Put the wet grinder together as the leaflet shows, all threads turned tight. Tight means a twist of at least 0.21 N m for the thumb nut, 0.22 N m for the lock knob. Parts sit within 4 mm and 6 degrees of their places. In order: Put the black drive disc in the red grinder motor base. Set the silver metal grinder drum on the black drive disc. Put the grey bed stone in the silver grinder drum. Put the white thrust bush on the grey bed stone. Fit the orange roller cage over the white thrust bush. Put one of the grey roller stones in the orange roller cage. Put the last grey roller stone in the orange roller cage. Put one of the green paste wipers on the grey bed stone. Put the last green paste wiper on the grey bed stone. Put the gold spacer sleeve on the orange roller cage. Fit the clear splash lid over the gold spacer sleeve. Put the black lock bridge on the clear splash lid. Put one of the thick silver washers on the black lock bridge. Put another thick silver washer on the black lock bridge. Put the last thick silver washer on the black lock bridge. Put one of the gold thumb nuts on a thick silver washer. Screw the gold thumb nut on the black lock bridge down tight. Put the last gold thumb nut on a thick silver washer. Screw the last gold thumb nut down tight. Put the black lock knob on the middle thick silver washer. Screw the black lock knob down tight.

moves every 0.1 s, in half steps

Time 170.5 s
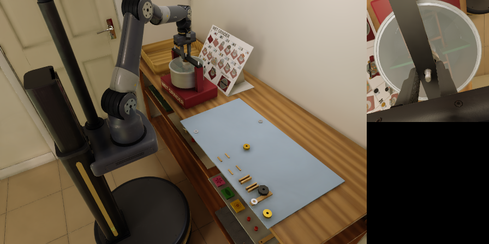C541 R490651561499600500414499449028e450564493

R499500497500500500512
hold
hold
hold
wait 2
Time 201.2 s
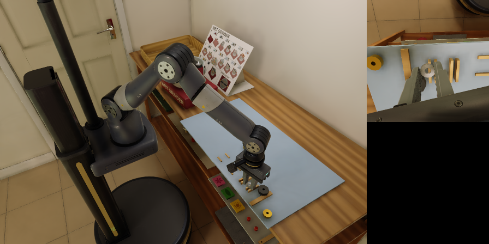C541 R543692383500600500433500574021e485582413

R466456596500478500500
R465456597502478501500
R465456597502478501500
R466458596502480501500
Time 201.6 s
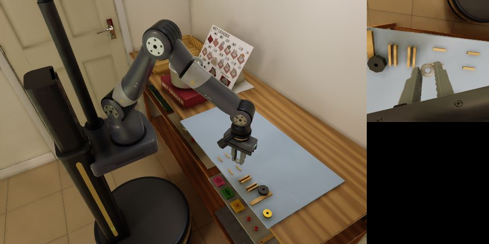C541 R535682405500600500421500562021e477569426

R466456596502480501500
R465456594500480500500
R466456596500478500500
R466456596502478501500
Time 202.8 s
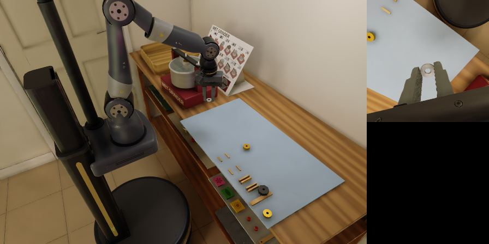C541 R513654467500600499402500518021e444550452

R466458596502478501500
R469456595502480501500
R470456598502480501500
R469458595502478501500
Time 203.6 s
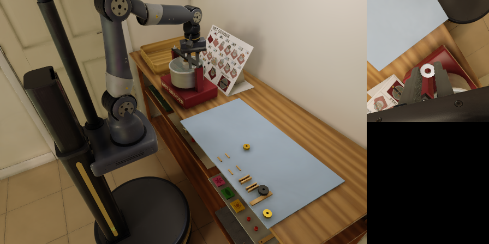C541 R499637510500600499401500485021e437550459

R476480602503478499500
R478482606502478501500
R480488607502478501500
R483492607502478501500
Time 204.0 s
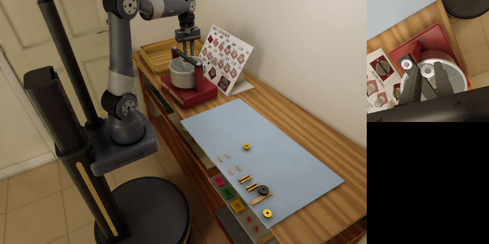C541 R494634533500600500405500468021e442552469

R483496607502478501500
R484498605500478500500
R485500596501478498500
R487502583503482499500
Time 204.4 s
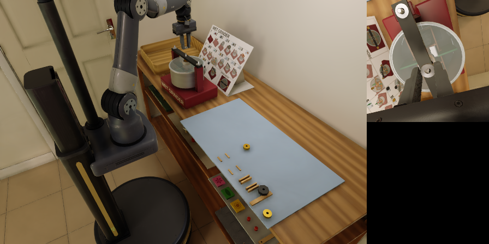C541 R491634556500600499412500453021e446559484

R492510555502488501500
R496518527502494501500
R500512507
hold
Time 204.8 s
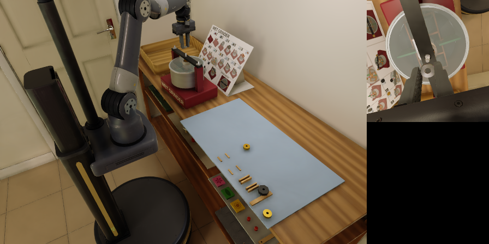C541 R490637562499600500414500450021e448562490

hold
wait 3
R500498493
hold
hold
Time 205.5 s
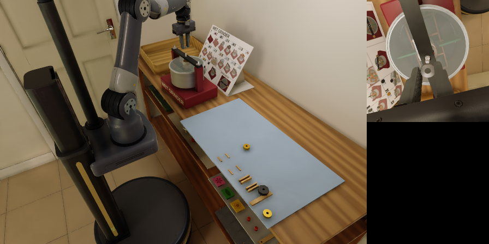C541 R490637561500600500414500450021e448562489

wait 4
R501510498
R501522498
R499528497
R499528497
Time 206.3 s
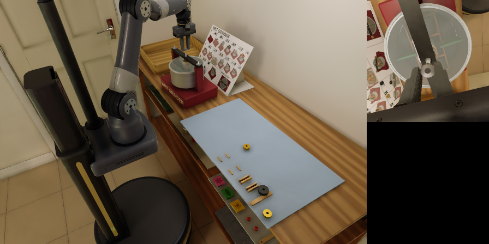C541 R490641561499600500414500450021e449563490

R499524497
R499518497
R499518497
R499520497
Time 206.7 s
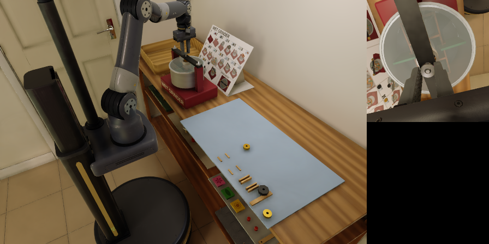C541 R490646561500600500414500450021e449563491

R499516497
R499512497
hold
R499502497
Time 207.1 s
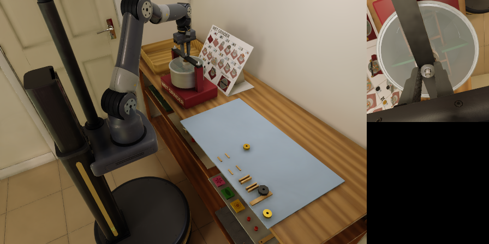C541 R490649561500600500414500450021e450564492

hold
hold
R499502497500500500511
hold
hold
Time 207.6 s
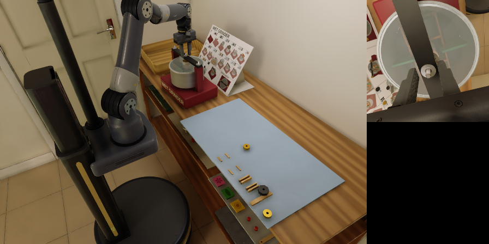C541 R490649561500600500414500450032e450564492

hold
hold
hold
R499484497
R503468492
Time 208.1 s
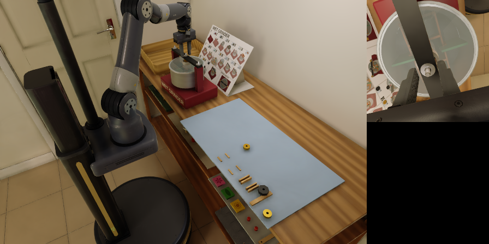C541 R490647561500600500414500450032e449564492

R514464469500496500500
R528470441500494500503
R541478419500492500500
R547484406500490500500
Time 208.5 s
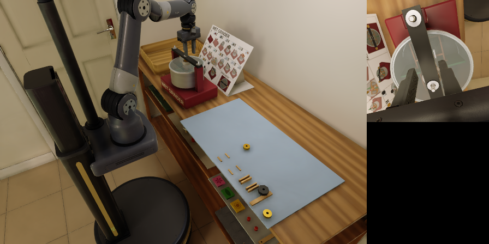C541 R497642548499600500416500445035e449560484

R548490402500488500500
R547492399500488500500
R549496400498490499500
R549502400498490499503
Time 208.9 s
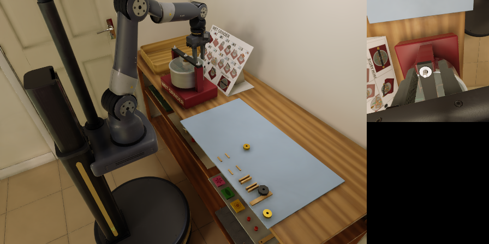C541 R508641527500600500421500439036e449555473

R548510402500488500500
R548516402500488500500
R548524405498490499500
R546532408498490499500
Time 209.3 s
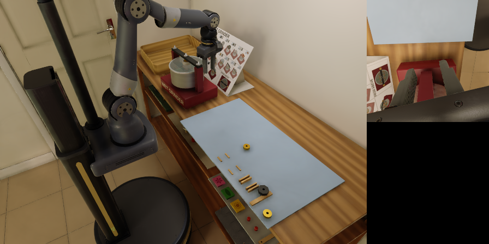C541 R519645506499600500427500432038e451554466

R546540408498490499500
R545544409500490500503
R542550413500492500500
R541554414498492499500
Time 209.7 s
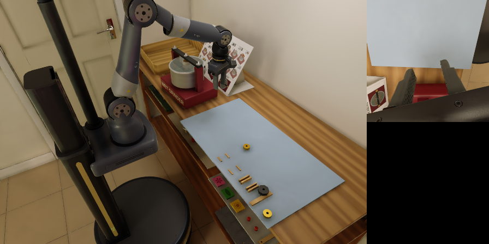C541 R529656486499600501432500427041e458556461

R540556416498490499500
R540556416498490499500
R541558414499492497500
R542556417501492498500
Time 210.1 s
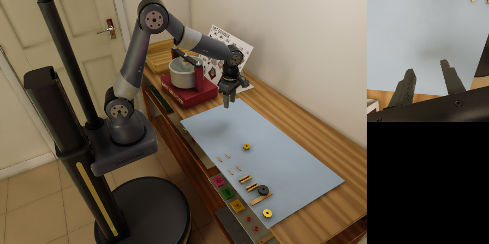C541 R538668468500600500437500422041e468560457

R542556417500490500500
R540556416498490499503
R540556416498490499500
R539556418500492500500
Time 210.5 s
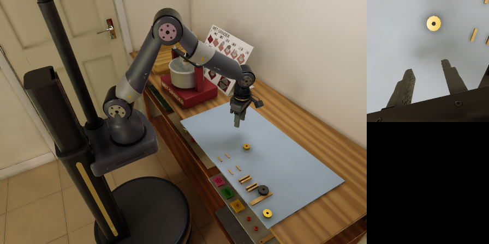C541 R547681450499600500443500418044e480568450

R537552424500492500500
R532546435499492497500
R520540456
R508530481498498499500
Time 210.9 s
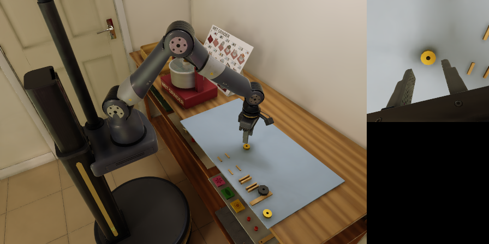C541 R553691438500600501447500415044e489576443

R501516496
R498504499
hold
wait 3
R499498502
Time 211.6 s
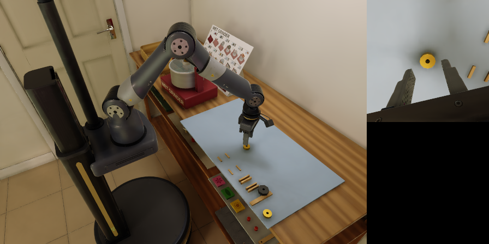C541 R553692438500600500447500415044e490578442

R498498503
hold
hold
hold
R498510499
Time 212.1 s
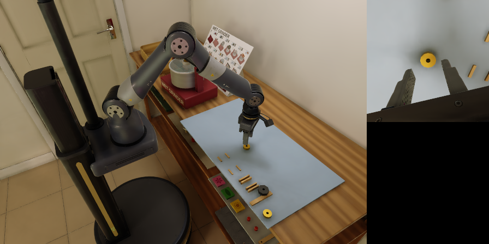C541 R553692438500600500447500415044e490577443

R498520499500502500500
R498532499
R498540499500502500500
R498536499
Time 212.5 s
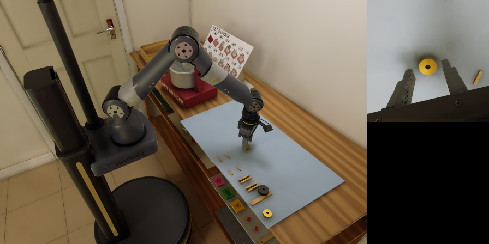C541 R553700438499600500446500416044e493581442

R498528499
R498520499
R497516501
R499510502
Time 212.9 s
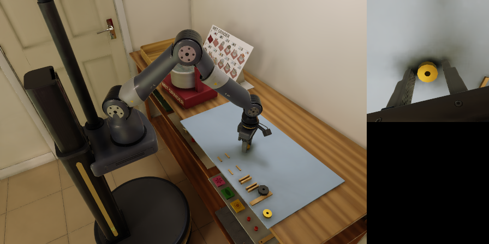C541 R553705438500600500446500416044e495584442

hold
hold
R498498499500500500460
R498498499500500500460
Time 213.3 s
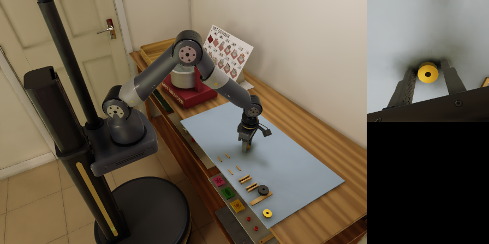C541 R553705438500600500446500416038e496584442

R498498499500500500460
R498498499500500500466
hold
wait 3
R499484502
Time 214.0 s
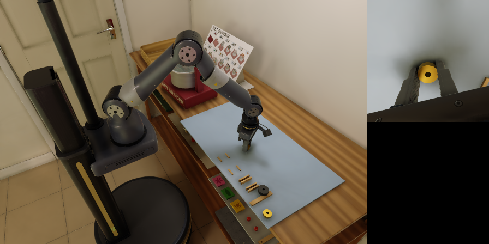C541 R553705438499600500446500416028e496584442

R497466505
R488452521501494498500
R476446542500486500500
R468440565500480500500
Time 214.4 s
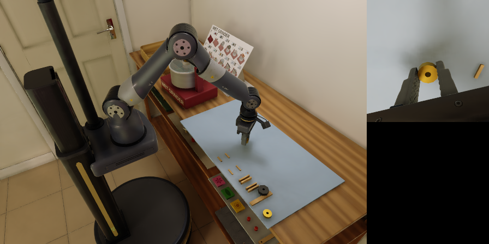C541 R551696443500600500450500413028e490578445

R461440578500476500500
R458440583502476501500
R457442584502476501500
R458442583500474500500
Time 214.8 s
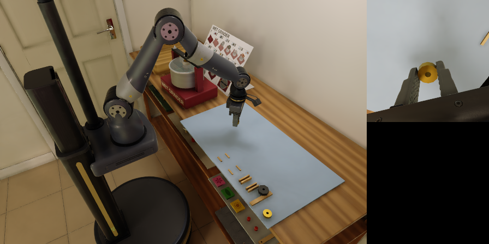C541 R542683461500600500466500406028e479568454

R459442581500474500500
R458442583502476501500
R458442583502476501500
R460440584500474500500
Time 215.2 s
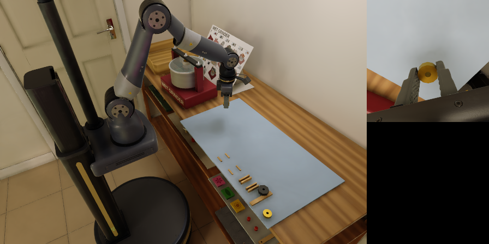C541 R533670479500600500485500401028e468561460

R461442582500474500500
R459442581502476501500
R459442581502476501500
R459442581502474501500
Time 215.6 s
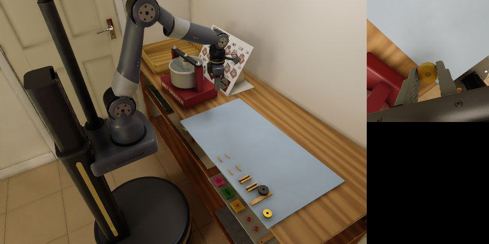C541 R524658497500600500504500400028e458557465

R460440584500474500500
R459442581500476500500
R459442581502476501500
R459442581502476501500
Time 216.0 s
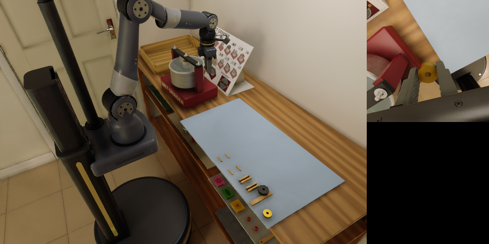C541 R516645515500600500523500403028e452555469

R460444579500476500500
R464446575500476500500
R469456563502480501500
R478480543502486501500
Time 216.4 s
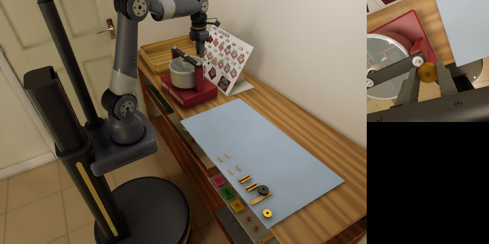C541 R508634531500600500540500408028e449556473

R489502524500492500500
R494506508
hold
hold
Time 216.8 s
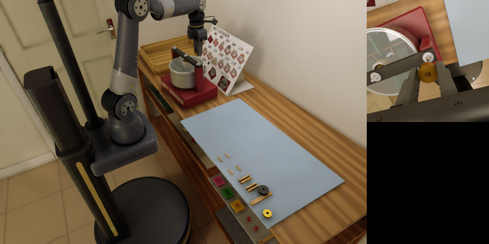C541 R506635535500600500543500410028e449556475

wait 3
R502500497
hold
hold
R499498497
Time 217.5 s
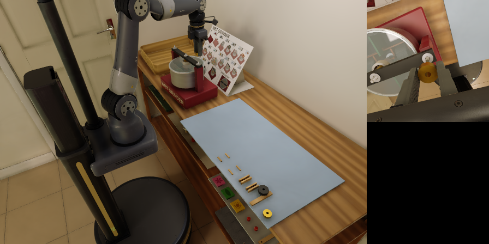C541 R506635535500600500543500410028e450556475

hold
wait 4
R497512498
R497528498
R498536499
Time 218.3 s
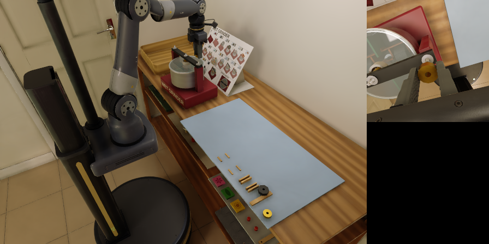C541 R506639534500600500543500410028e450556475

R498536499
R499528497
R499520497
R499516497
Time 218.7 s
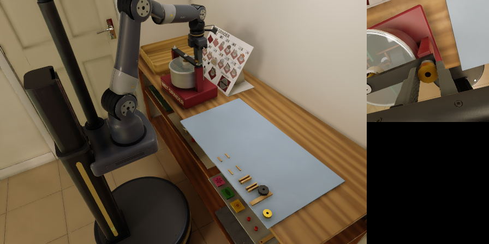C541 R506645534500600500543500410028e451557477

R498516499
R499510497
R499502497
hold
hold
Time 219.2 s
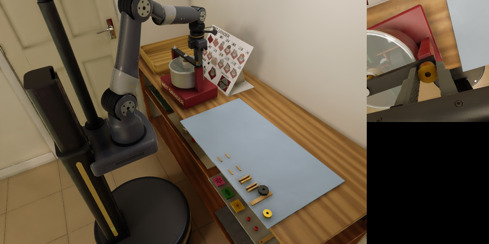C541 R506647535500600500543500410028e451558477

R499502497500522500500
R499502497502548501500
R499502497502574501500
R499502497500594500500
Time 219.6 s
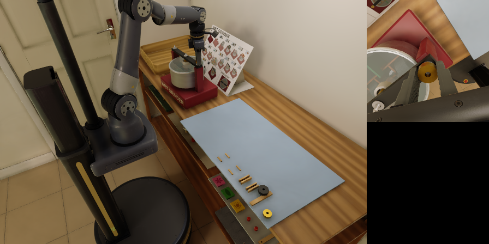C541 R506647535500600500503500400028e452558477

R499502497500606500500
R499502497500608500500
R499502497500606500500
R499502497500606500500
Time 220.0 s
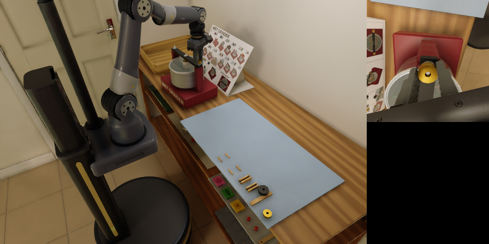C541 R506647535500600500431500428028e452558477

R499502497500606500500
R499502497500608500500
R499502497500608500500
R499502497501606498500
